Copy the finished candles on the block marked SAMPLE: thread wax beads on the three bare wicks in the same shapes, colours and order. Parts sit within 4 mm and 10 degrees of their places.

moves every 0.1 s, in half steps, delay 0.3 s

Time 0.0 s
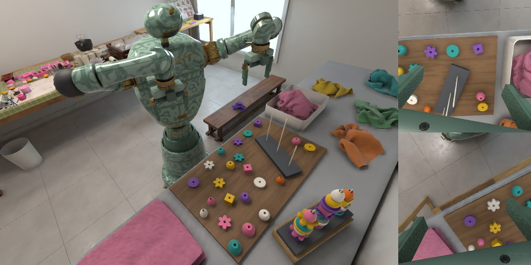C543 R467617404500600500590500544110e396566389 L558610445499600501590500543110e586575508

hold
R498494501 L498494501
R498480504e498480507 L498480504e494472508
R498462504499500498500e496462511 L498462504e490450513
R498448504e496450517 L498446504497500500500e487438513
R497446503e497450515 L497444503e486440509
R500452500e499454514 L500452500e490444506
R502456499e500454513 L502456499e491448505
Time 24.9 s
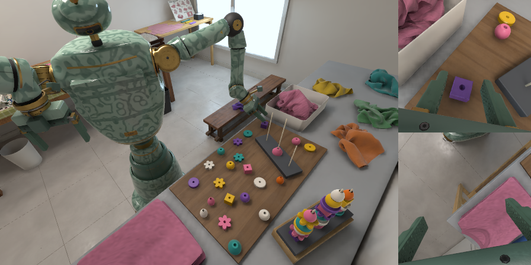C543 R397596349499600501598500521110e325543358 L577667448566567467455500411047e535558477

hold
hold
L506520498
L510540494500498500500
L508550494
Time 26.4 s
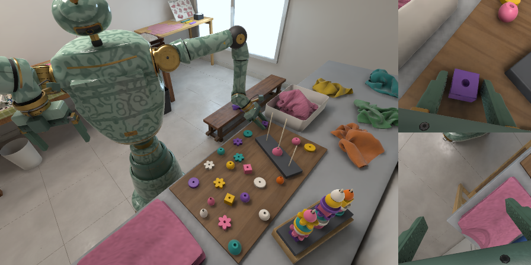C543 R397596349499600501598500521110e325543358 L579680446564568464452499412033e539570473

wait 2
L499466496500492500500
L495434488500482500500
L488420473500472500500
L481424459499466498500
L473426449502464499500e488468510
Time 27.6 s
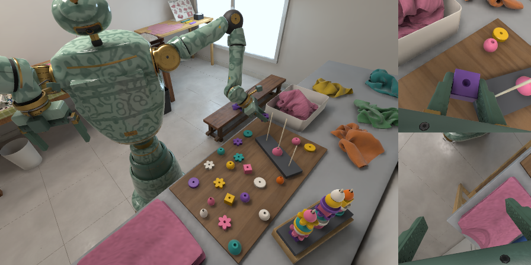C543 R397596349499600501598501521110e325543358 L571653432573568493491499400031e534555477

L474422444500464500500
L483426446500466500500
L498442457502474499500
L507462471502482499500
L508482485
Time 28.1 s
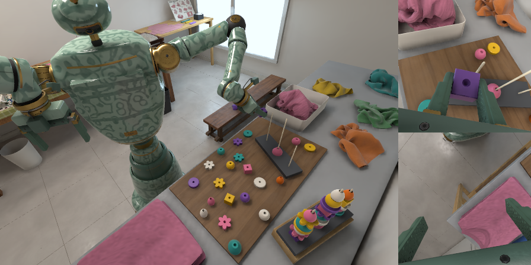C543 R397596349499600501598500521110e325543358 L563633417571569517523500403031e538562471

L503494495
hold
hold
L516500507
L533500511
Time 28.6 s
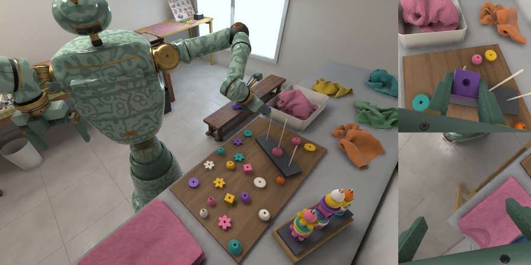C543 R397596349499600501598500521110e325543358 L564628413570568523530501405031e540566468

L541500515
L538502515
L527504511
L515506506
L507508502
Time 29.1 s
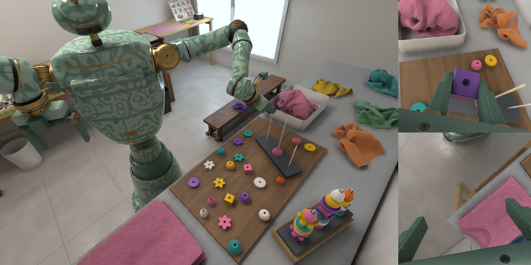C543 R397596349499600501598500521110e325543358 L571628416570568523531501405031e538563470

L501514502500498500500
L498522501
L498532501
L498542501
L497554500
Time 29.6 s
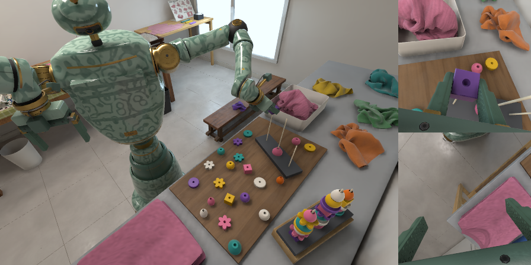C543 R397596349499600501598500521110e325543358 L574632416569568523531501405031e539564470

L497570500
L497582500
L497588500
L497590500
L497588500
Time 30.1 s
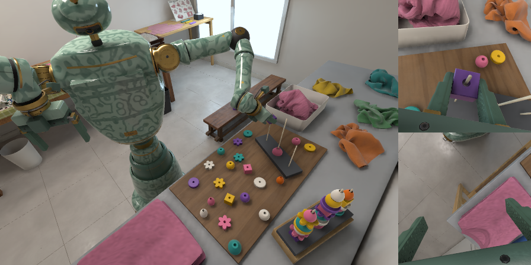C543 R397596349499600501598500521110e325543358 L573648417570568524531501405031e541572465

L497582500
L496566501
L496546501
L494528500
L496514498498500501500
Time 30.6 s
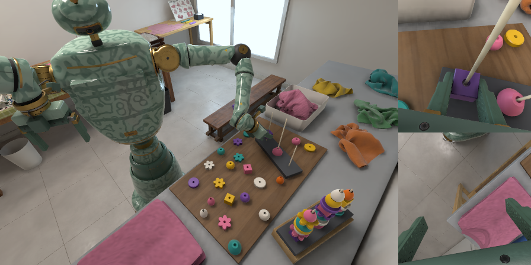C543 R397596349499600501598500521110e325543358 L573670417570568524531501405031e541586459

hold
hold
hold
L500498500500500500500
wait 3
L498498501500500500513
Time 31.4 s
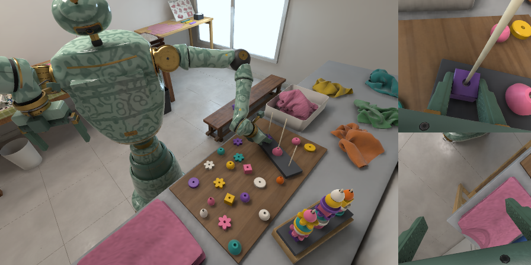C543 R397596349499600501598500521110e325543358 L573675417570568523531500405031e541589458

hold
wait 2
L492492496
L468472490
L451460497500498500519
L441464523500492500500
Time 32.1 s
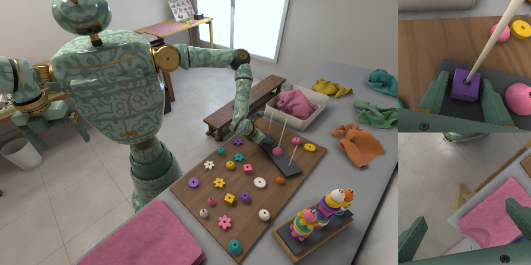C543 R397596349499600501598500521110e325543358 L573675417570568523531501405044e541589458

L439476551500488500500
L440490571500484500500
L447498573500484500500
L461500559501488502500
L475502539503492500500
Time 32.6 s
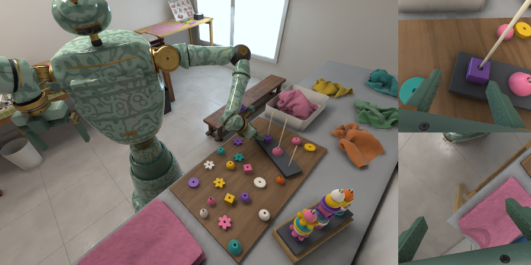C543 R397596349499600501598500521110e325543358 L559667422568568527537500407063e541583461

L488502520
hold
hold
hold
L503512503
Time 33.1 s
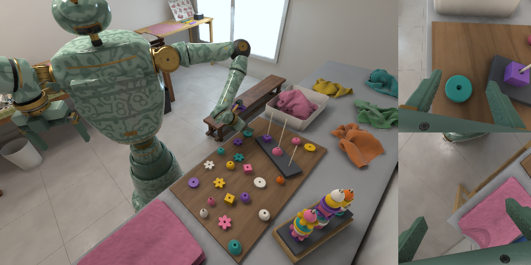C543 R397596349499600501598500521110e325543358 L552667433566568532544500410063e541580462

L507524505
L511538507
L512546508
L507544505
L501532502
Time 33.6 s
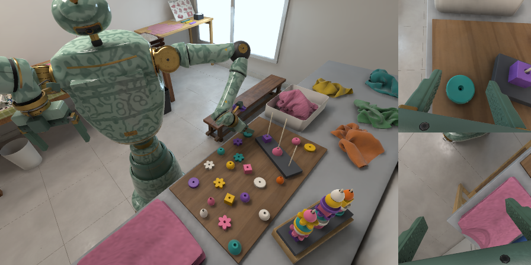C543 R397596349499600501598500521110e325543358 L553672434566568533544501410063e541583462

L500518500
L498508501
hold
L500500500
L500500500500500500472
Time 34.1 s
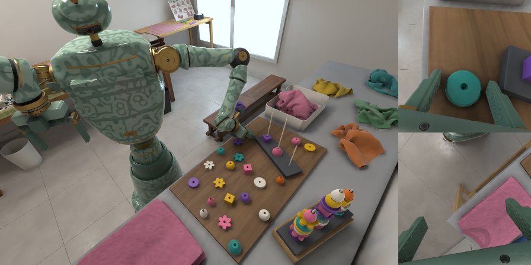C543 R397596349499600501598500521110e325543358 L554680435566568533544501410063e541589460

hold
hold
hold
hold
hold
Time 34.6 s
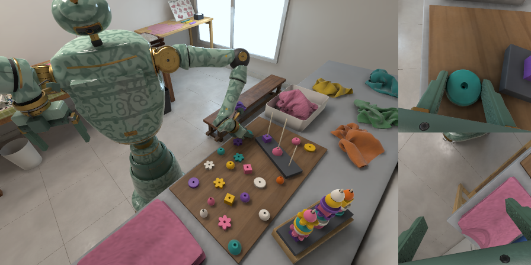C543 R397596349499600501598500521110e325543358 L554680435566568533544501410046e541589460

L502474493
L506448482500502500500
L515436456498504501500
L525436430500504500500
L530442417500504500500
L532446411500506500500
L531448409499506498500
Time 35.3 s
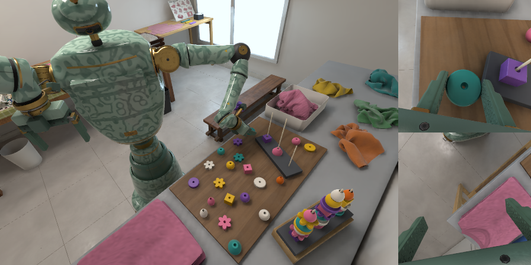C543 R397596349499600501598500521110e325543358 L557668426566568531542501409046e541584460

L531450412499506498500
L531450412499506498500
L531450409499506498500
L532450408500506497500
L532452411500506497500e491526440
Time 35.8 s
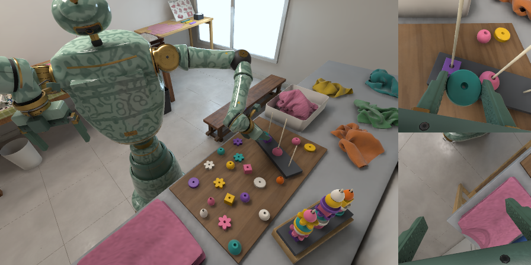C543 R397596349499600501598500521110e325543358 L565654402567569528537501407046e541591453

L530452415499506498500e490518438
L528454422499506498500
L522466442499506498500
L516478460
L510488481
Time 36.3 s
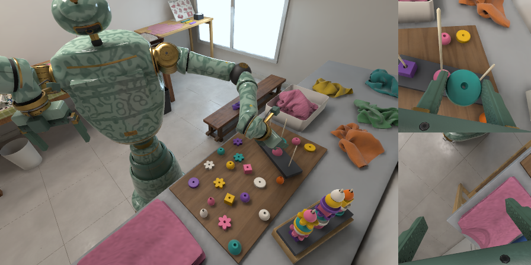C543 R397596349499600501598500521110e325543358 L574642378569568525533501406046e539598437

hold
hold
L498500501
L501500502
L516500507
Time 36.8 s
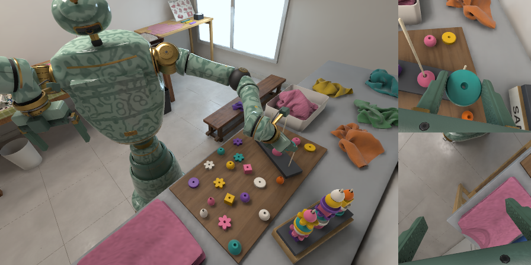C543 R397596349499600501598500521110e325543358 L576639373570568523531500405046e537599432

L533502511
L541502515
L541502515
L530504511
L516508507
L505510503
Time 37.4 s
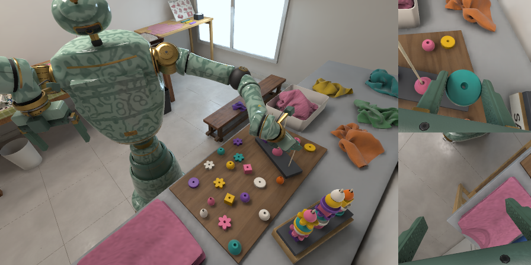C543 R397596349499600501598500521110e325543358 L583639375569568523531500405046e538598434

L501514502
L498522501
L498530501
L500542500
L498552501
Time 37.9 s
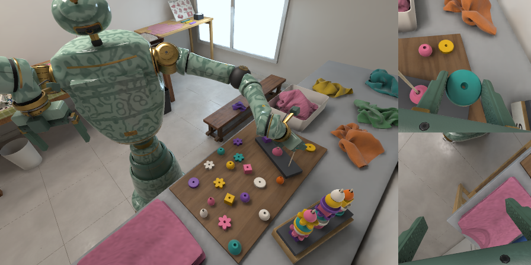C543 R397596349499600501598500521110e325543358 L587643376570568523531500405046e538598435

L497566500
L497580500500502500500
L498586501
L498582501
L497564500
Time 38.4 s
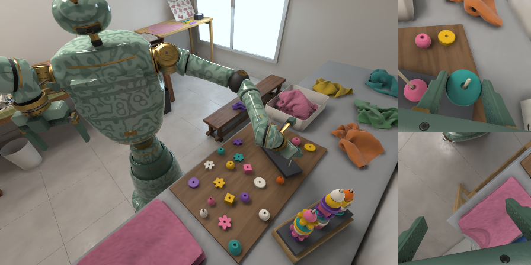C543 R397596349499600501598500521110e325543358 L586657376570568523531500405046e536604433

L497544500
L497526503
L498514501
L497506500
hold
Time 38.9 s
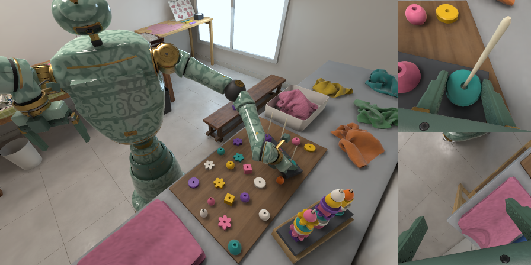C543 R397596349499600501598500521110e325543358 L586675376570568523531500405046e532611429

hold
L500500500500500500500
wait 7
L500500500500500500513
hold
hold
hold
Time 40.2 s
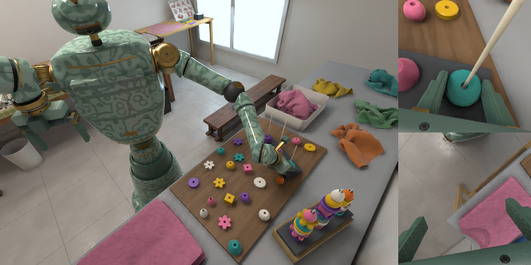C543 R397596349499600501598500521110e325543358 L586675376570568523530500405046e532611429

hold
L485486497
L463466490498500501500
L438460479
L423470468500500500503
L415484461500502500500
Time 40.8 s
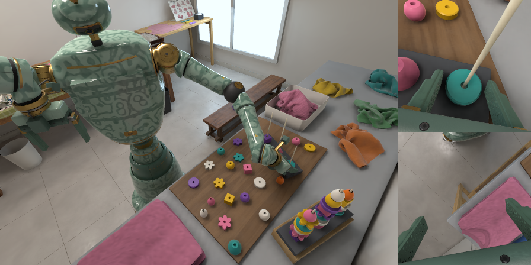C543 R397596349499600501598500521110e325543358 L584674375570568523530500405059e532610430

L412490457
L412494457503502500500
L417496457502502499500
L431496464500502500500
L453498474500502500500
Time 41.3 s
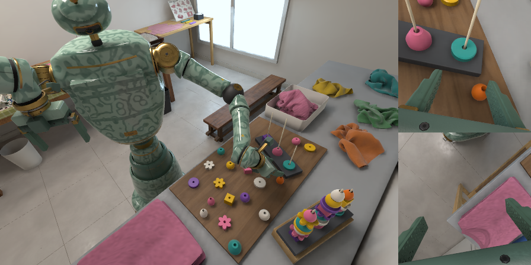C543 R397596349499600501598500521110e325543358 L563668366570568521529500404062e528615424

L474500488
hold
hold
hold
L504510502
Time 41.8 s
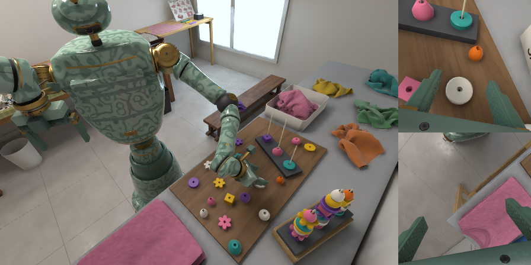C543 R397596349499600501598500521110e325543358 L550667359571568520527500404062e523618418

L507524502
L508540504
L509548505
L505542503
L501530502
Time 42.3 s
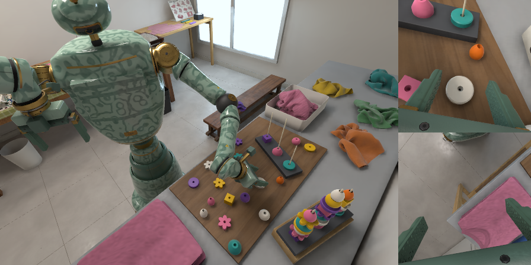C543 R397596349499600501598500521110e325543358 L551671359571568520528500404062e522619418

L498518501
L500508500
L500502500
hold
L498500501500500500472
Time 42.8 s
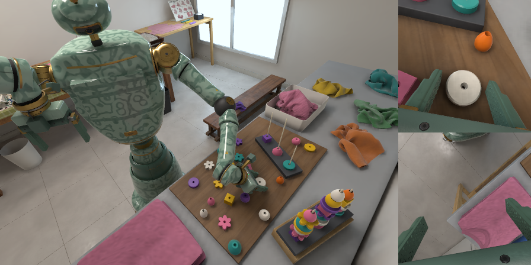C543 R397596349499600501598500521110e325543358 L552680360571568521527500404062e520621417

hold
hold
hold
hold
hold
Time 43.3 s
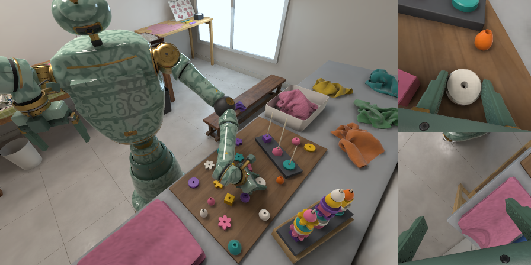C543 R397596349499600501598500521110e325543358 L552680360571568520527500404046e520621417

L504464507500502500500
L508428516500504500500e537470529
L518410534500506500500
L527408551500506500500
L530410558500506500500
L530410561502506499500
L530408564502506499500
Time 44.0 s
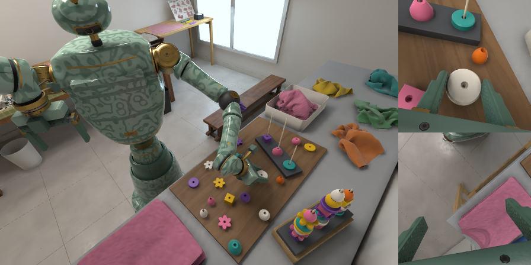C543 R397596349499600501598500521110e325543358 L554666365571568517523500403046e530613427

L529410562501506502500
L527410561501508502500
L527408561502508499500
L528412558502506499500
L528418555500506500500
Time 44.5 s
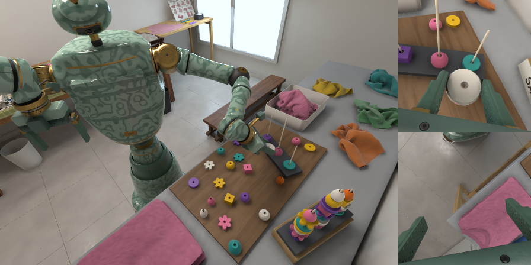C543 R397596349499600501598500521110e325543358 L562642380572568512517500401046e540595446

L523438543
L519458531500504500500
L512480514
L504492505
hold
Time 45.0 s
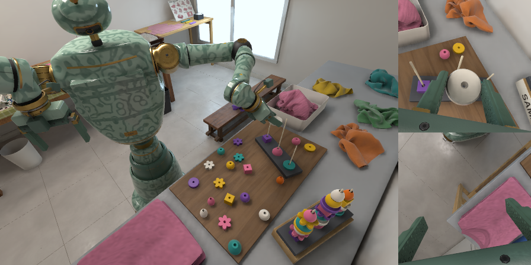C543 R397596349499600501598500521110e325543358 L568622393573568508511500401046e542576461

hold
L517500501
L535500505
L542502507
L541502505500500500500
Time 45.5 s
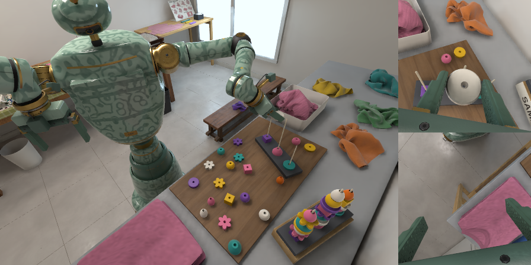C543 R397596349499600501598500521110e325543358 L571621395573568507510500401046e541574462

L529502504
L518506503
L507510502
L501514502
L497522500
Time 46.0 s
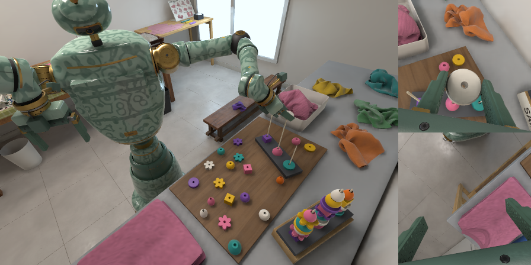C543 R397596349499600501598500521110e325543358 L580622396573568508510500401046e541573463

L497530500
L498542501
L498556501
L498570501
L497584500
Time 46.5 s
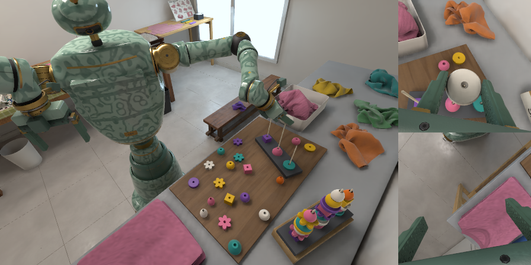C543 R397596349499600501598500521110e325543358 L580630396573568508511500401046e541575462

L497590500
L497590500
L497588500
L498582501
L497566500
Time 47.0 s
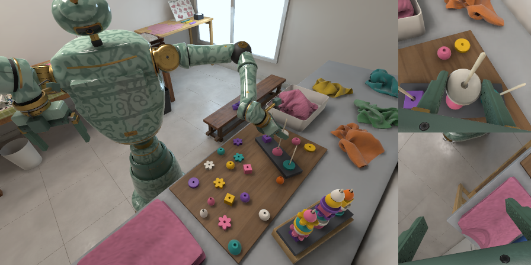C543 R397596349499600501598500521110e325543358 L580652396573568508511500401046e542584458

L497548500
L496528501
L496514501
hold
hold
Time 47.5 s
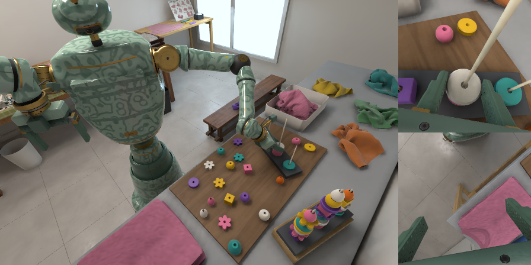C543 R397596349499600501598500521110e325543358 L580668396573568508511500401046e541593454

hold
L500498500500500500500
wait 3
L500500500500500500513
hold
hold
L498498501
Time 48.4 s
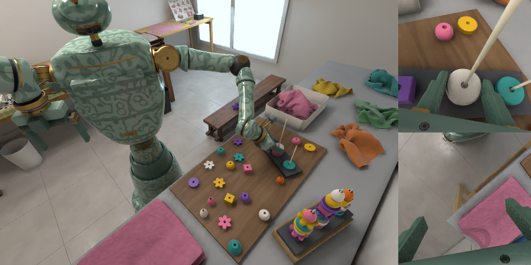C543 R397596349499600501598500521110e325543358 L580668396574567508510500401059e541594454

L490492501
L472476498500500503500
L466456497500502503500
L486440496500508500500
L512428495500514500493
L536416496500518500500
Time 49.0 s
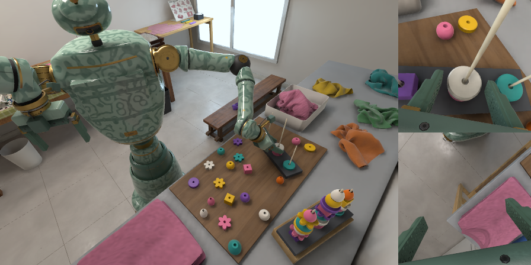C543 R397596349499600501598500521110e325543358 L576665395573568507510500401059e541591455

L552410500500522500500
L562414505500522500500
L570420512500522500500
L576432520500524500500
L581452528499524498500
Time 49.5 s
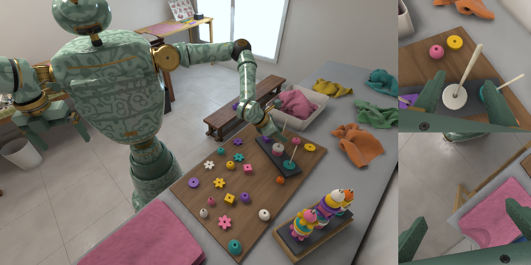C543 R397596349499600501598500521110e325543358 L583644395573568496495500400052e541573463

L580484540499522498500
L571520547500522500500
L557554549500524500500
L537580547500526500500
L516596541500524500500
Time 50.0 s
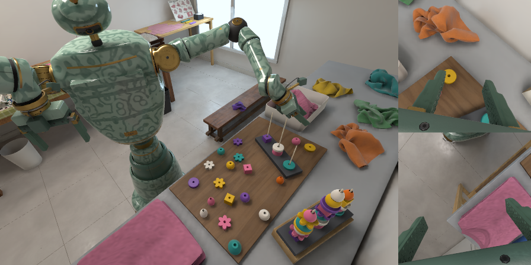C543 R397596349500600501598500521110e325543358 L604633402571568481474500403052e538560470

L499600533500524500500
L484600521498524501500
L476588509498520501500
L476564502500516500500
L480538498500512500500
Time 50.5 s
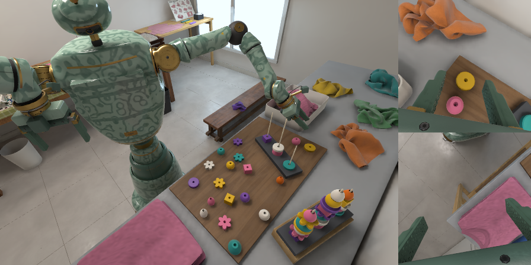C543 R397596349499600501598500521110e325543358 L610655412565568465453500412052e539569470

L489516499
hold
hold
hold
L506522498
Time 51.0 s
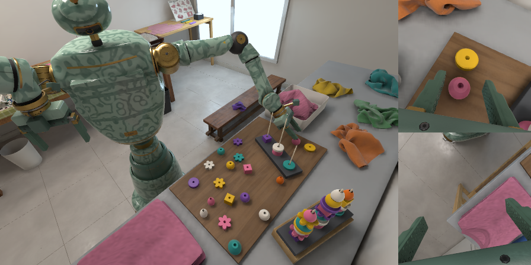C543 R397596349499600501598500521110e325543358 L606668412560568458444499417052e540575470

L512542495
L510552494
L506548495
L502532499
L498516501
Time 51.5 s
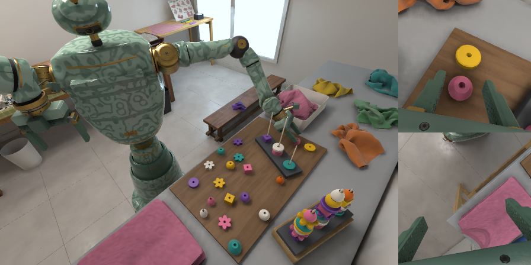C543 R397596349499600501598500521110e325543358 L608675411560568458444499417052e541581465

L498506501
hold
hold
L501498502500500500472
hold
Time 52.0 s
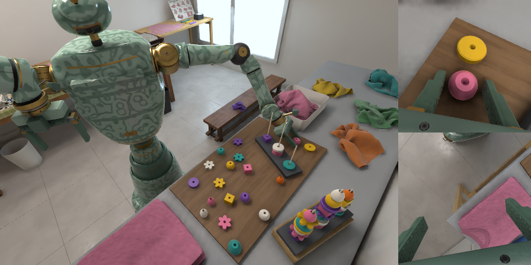C543 R397596349499600501598500521110e325543358 L608680411560568458444499417052e541584462

hold
L498500501
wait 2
L501460502500498500500
L504422502500496500500
L507396502500496500500
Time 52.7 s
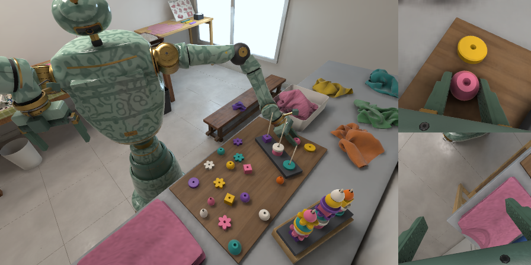C543 R397596349499600501598500521110e325543358 L608680411560568458444499417036e541584462

L510388499500494500500
L518386493500492500500e488432523
L518390485500490500500e489438509
L510396468500488500500
L493408451500488500500
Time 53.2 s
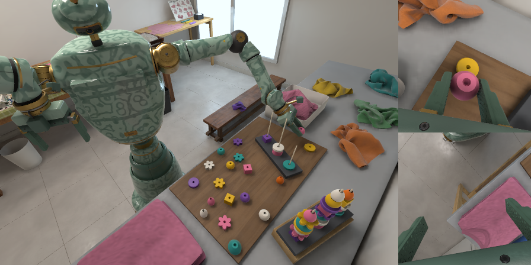C543 R397596349499600501598500521110e325543358 L610657411562568461448499415036e539568471

L469428435500486500500
L447448427500484500500
L433464426500482500500
L425478429500480500500
L418490433500478500500
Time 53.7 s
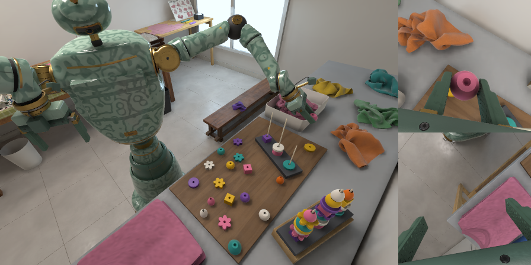C543 R397596349499600501598501521110e325543358 L607634399567568469458499409036e538559469

L417500439500476500500
L421518449500476500500
L430536460499476498500
L446542472500480497500
L466534487502486499500
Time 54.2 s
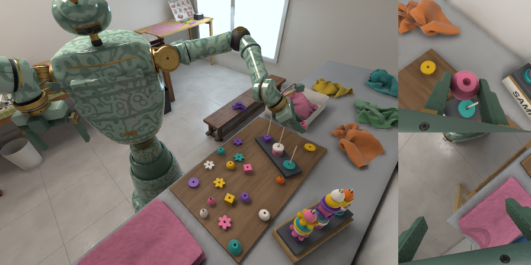C543 R397596349499600501598500521110e325543358 L586631381571568483477499403036e542577460

L482520497
hold
hold
L500500500
L503500500
